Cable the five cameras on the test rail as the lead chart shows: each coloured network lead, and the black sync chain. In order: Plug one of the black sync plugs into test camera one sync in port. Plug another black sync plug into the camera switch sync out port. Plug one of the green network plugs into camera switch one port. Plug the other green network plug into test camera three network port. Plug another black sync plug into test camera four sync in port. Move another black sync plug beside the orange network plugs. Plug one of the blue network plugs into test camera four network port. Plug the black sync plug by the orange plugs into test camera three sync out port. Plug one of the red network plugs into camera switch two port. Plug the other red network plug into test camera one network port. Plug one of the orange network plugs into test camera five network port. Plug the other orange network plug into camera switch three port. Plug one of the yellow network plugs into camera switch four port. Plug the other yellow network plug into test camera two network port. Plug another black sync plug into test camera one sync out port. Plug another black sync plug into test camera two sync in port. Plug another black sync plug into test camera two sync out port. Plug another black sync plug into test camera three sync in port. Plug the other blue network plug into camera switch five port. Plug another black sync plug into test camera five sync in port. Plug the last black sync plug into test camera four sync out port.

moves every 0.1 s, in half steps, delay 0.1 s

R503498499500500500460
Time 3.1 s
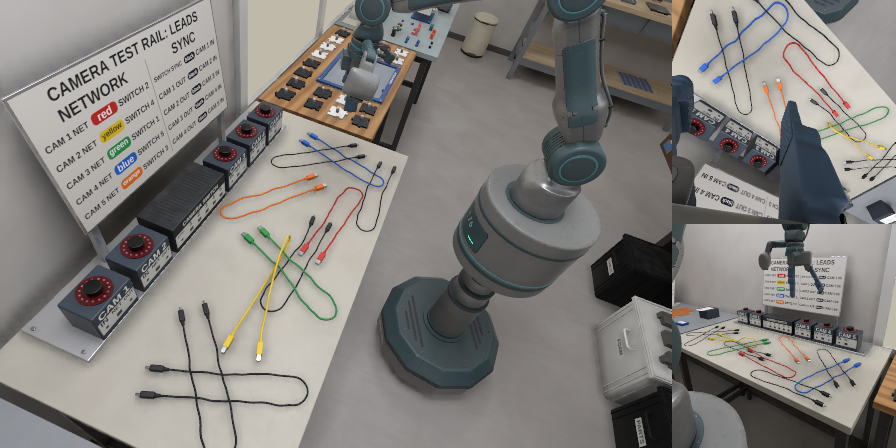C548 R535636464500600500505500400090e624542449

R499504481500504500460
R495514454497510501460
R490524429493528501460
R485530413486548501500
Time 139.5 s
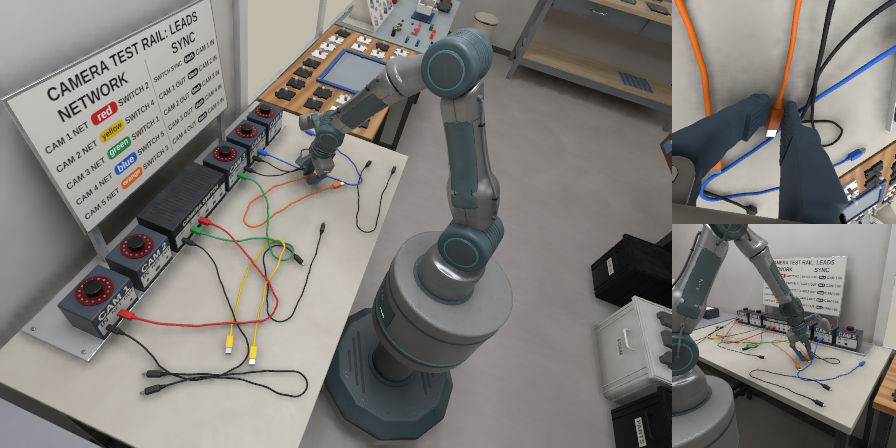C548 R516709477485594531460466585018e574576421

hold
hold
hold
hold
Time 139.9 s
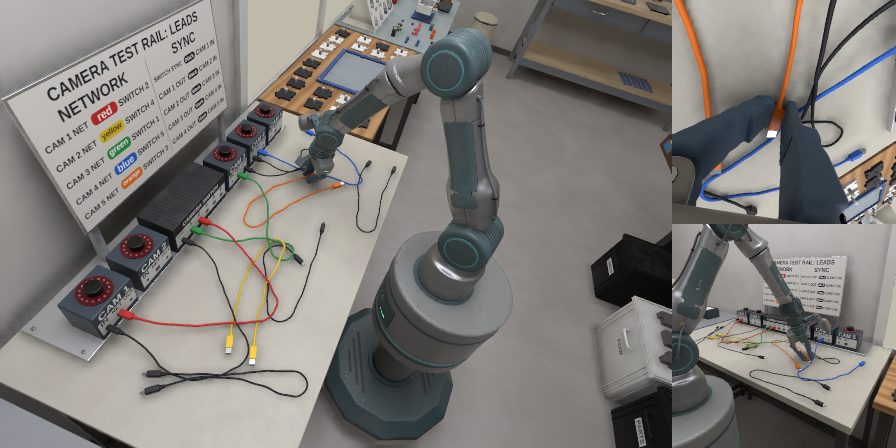C548 R516710477485594531459466585013e574576421

hold
hold
hold
R502484496
R503462495500498500500
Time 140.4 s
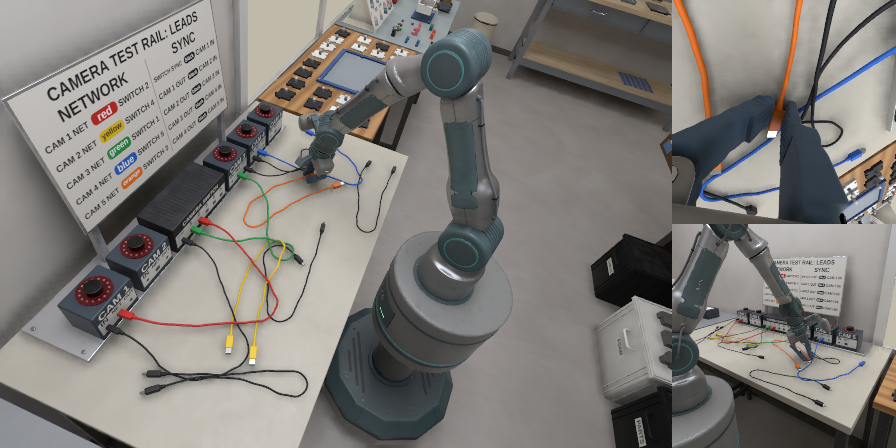C548 R516710477485594531460466585013e574576421

R501442498500486500500
R499436502500474500500
R494442511500458500500
R490450515502444501500
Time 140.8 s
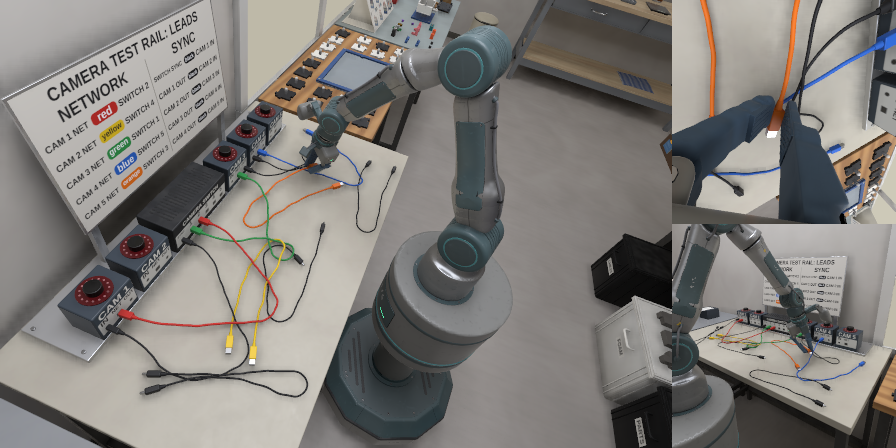C548 R515698478481594529448466578013e580572417

R487460520502438501500
R485468524502436501500
R483478527502434501500
R482484529502432501500
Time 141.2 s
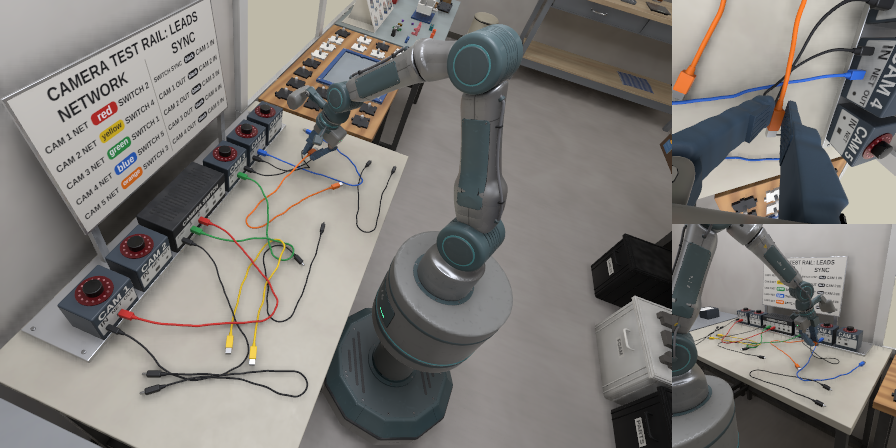C548 R512691483470594518418465546013e585571418

R482490529502430501500
R483492527501432503500
R485494528501432503500
R488496527501432503500
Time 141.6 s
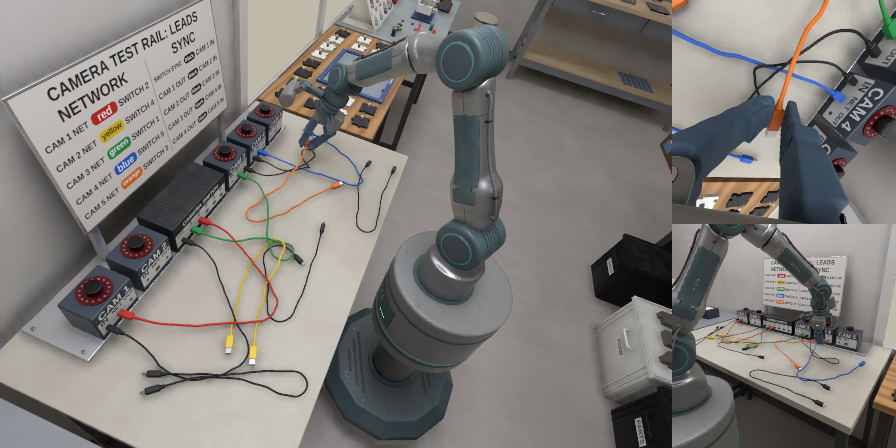C548 R508689490464593502407464500013e583575427

R487498529501432503500
R485498528501432503500
R484500530502432501500
R486502531500432500500
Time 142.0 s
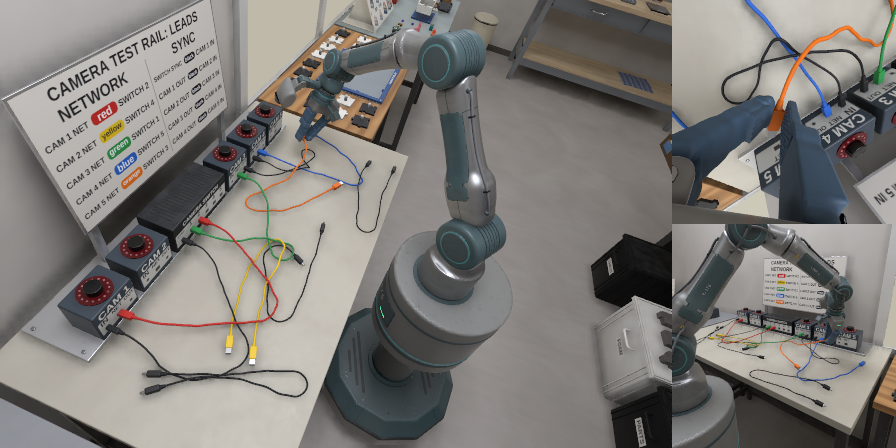C548 R505689496467593484420463453013e578582438

R483506532499432502500
R481512535499434502500
R478522534501440503500
R474532532501450503500
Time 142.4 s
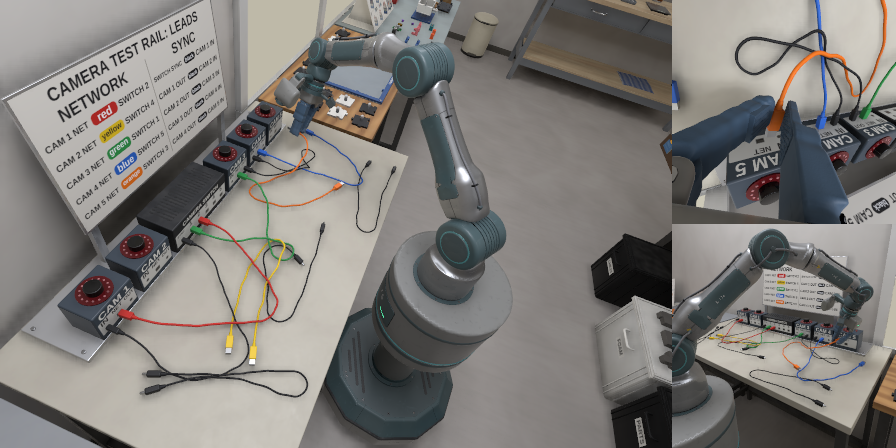C548 R500691504478593470453463420013e569596451

R476540524500470500500
R478542516500490500500
R486528506
hold
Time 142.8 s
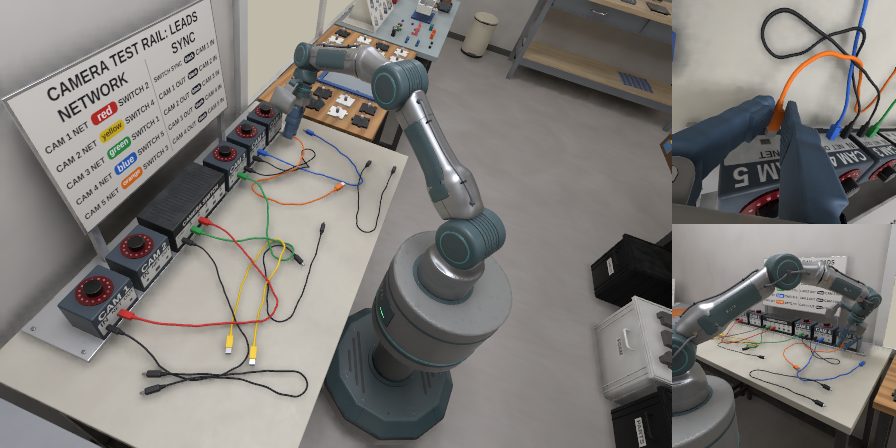C548 R495700509484592465469462413013e561611459

R503498499502500501500
hold
hold
hold
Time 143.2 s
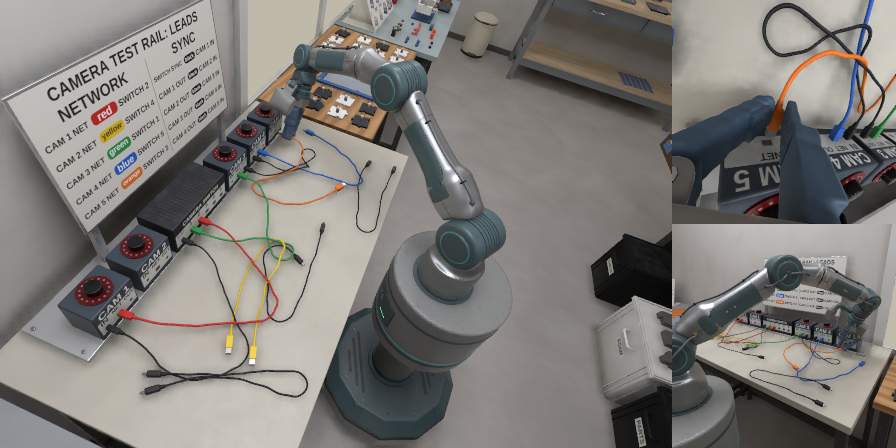C548 R495701509484593466469463413013e561612459

hold
hold
hold
hold
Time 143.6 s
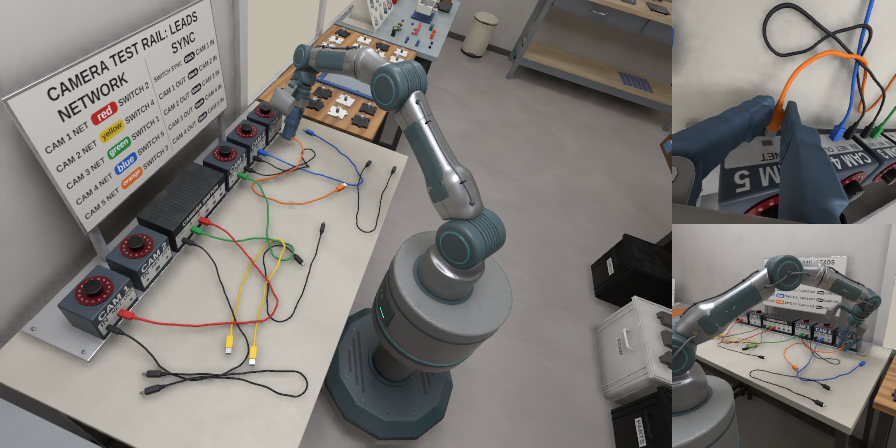C548 R495701509484593466469463413013e561612459

hold
R498496499
R495496502
R495496502
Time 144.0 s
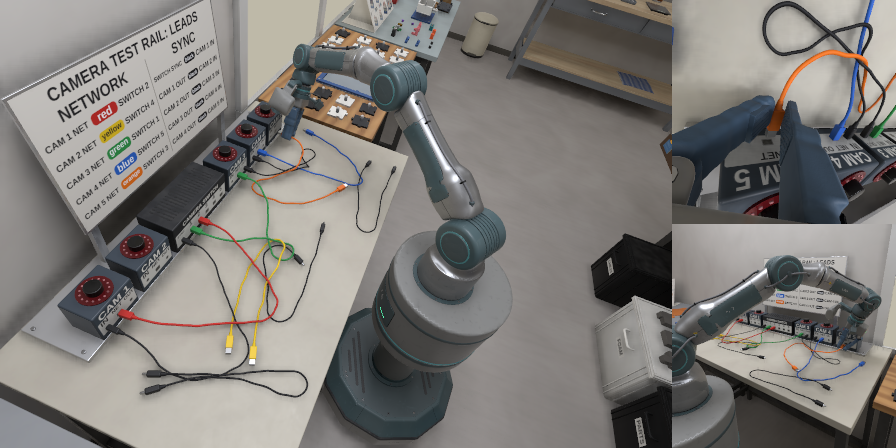C548 R494701510484593466469462413013e561612460

R495496502
R493496501
R493498501
R493498501
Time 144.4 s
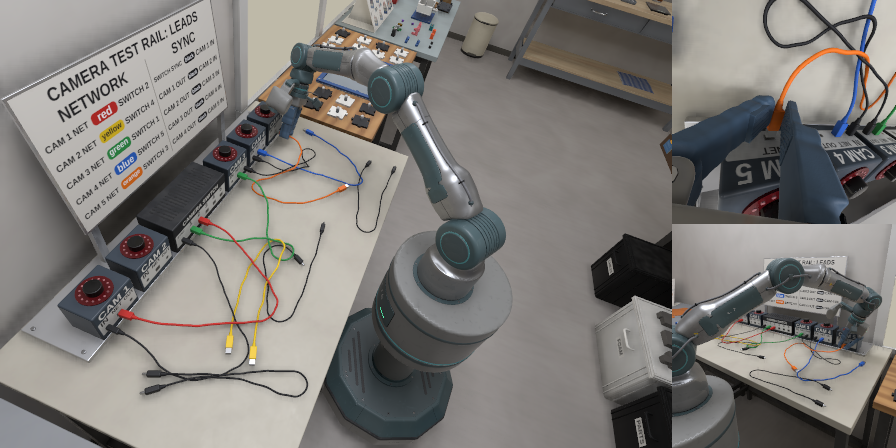C548 R492701510484593466469463413013e559614460

R495498502
R492496503502498501500
R492496503
R490496502
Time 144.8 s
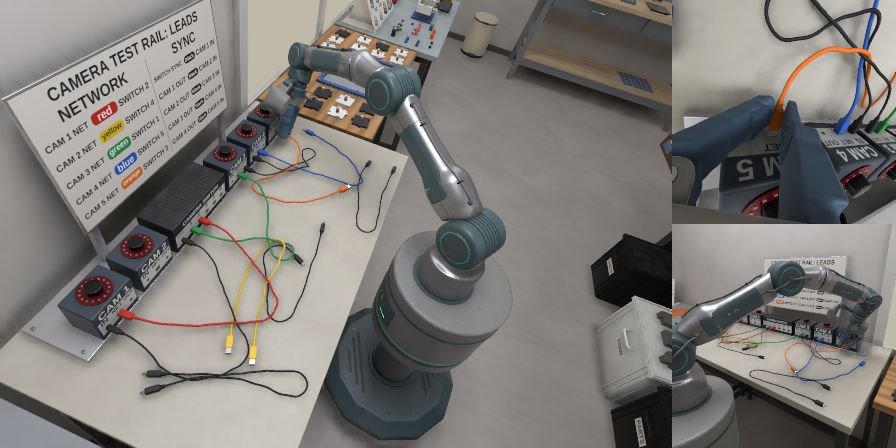C548 R491701511484593466470463412013e558616461

R490496502
R487496502
R486496504
R486496504
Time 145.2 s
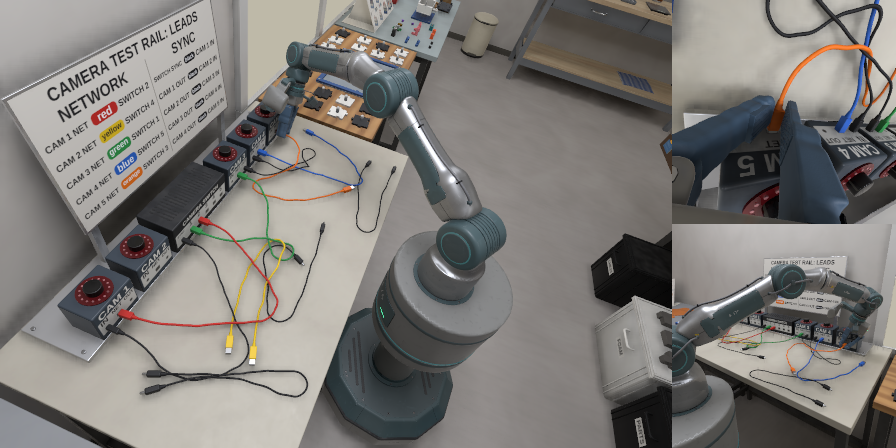C548 R490701511485593466470463412013e557619461

hold
hold
hold
hold
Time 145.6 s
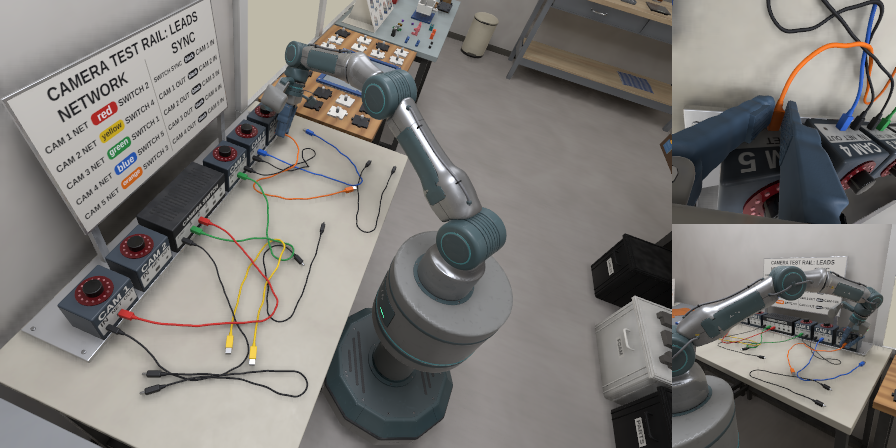C548 R489701512485593466470463412013e557620462

hold
hold
R497496501
R500496500501502503510
R500496500501502503504
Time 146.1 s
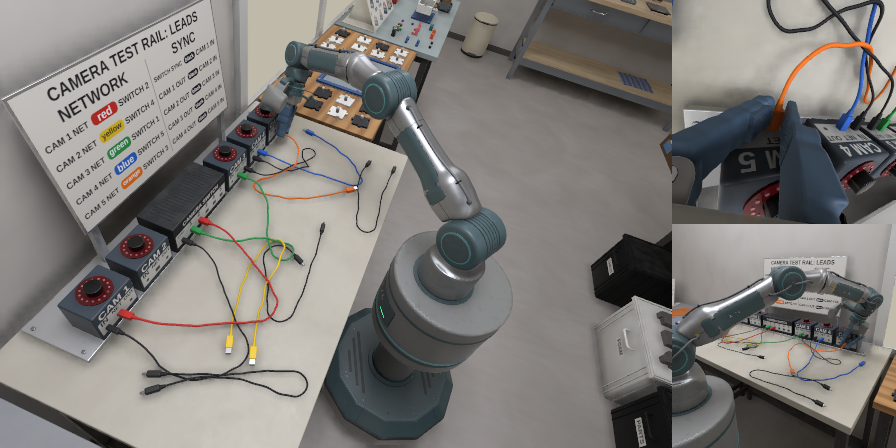C548 R489701512485593466470463412013e557620462

hold
hold
R503494499
R503482499
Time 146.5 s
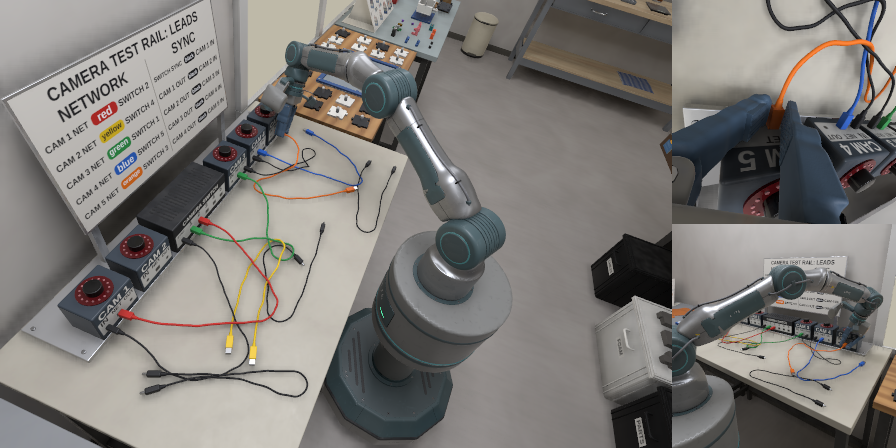C548 R488701512484593466470463412017e557619461

R505468498500502500517
R523460492500514500500
R541458486500530500500
R551468484501550498500
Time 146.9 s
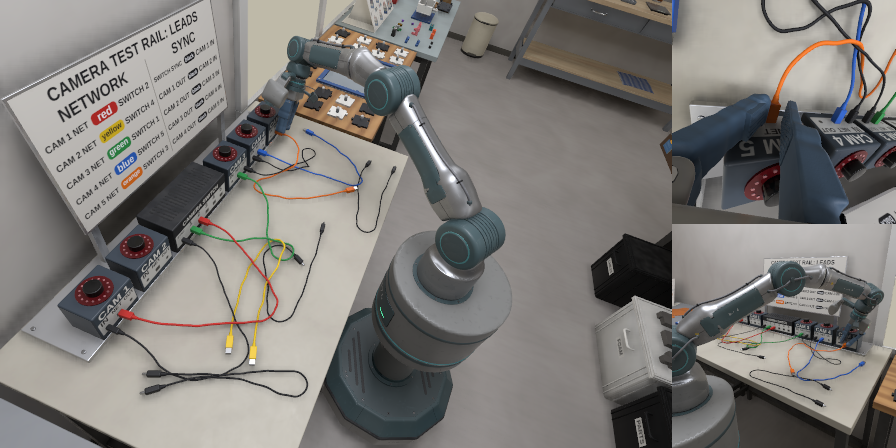C548 R490696512482593467466463414025e559614460

R552484487501566498500
R548494487501572498500
R544496489501572498500
R541498490499572497500
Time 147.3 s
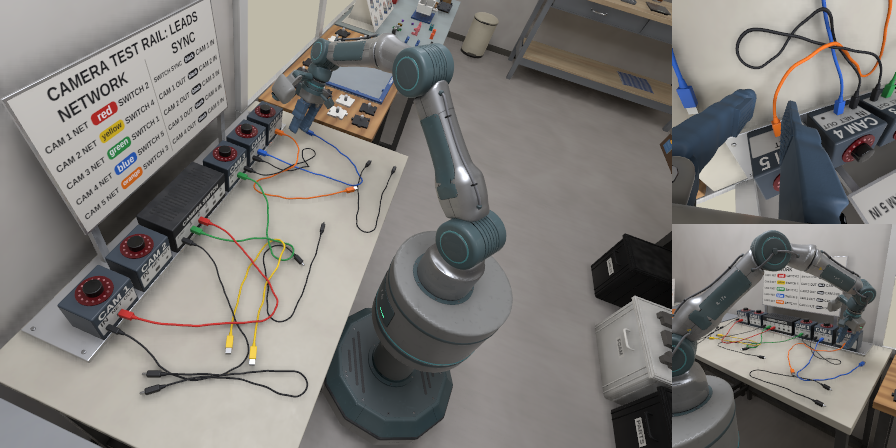C548 R501692509470593478431463438034e571595451

R540498492498572499500
R542498493500572500500
R542498493501572498500
R540500492499572497500
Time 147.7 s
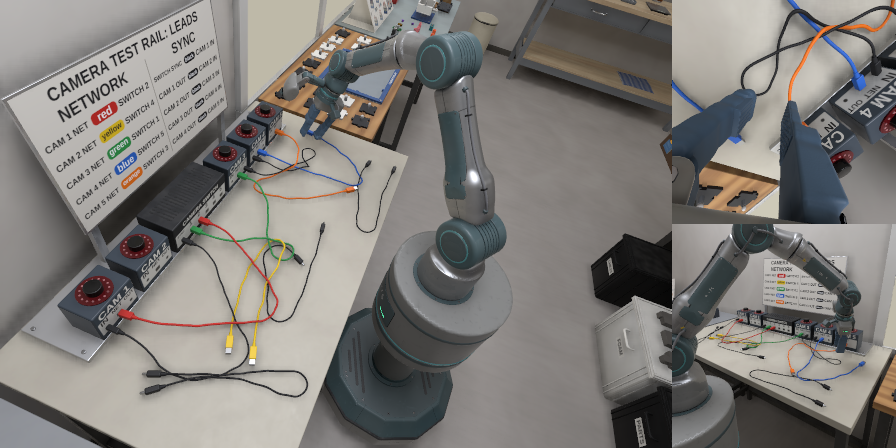C548 R509692507464593496408463484034e579584442

R540500492499572497500
R543500491499572497500
R546500490498572499500
R551500489498572499500
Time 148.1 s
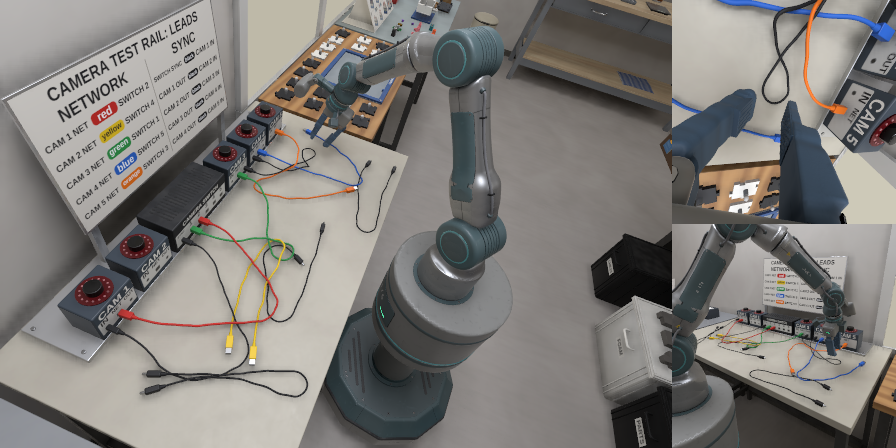C548 R518693506468594514413465535034e584577433

R554500488498572499500
R557500487499568497500
R560502484499558497500
R560502484501536498500
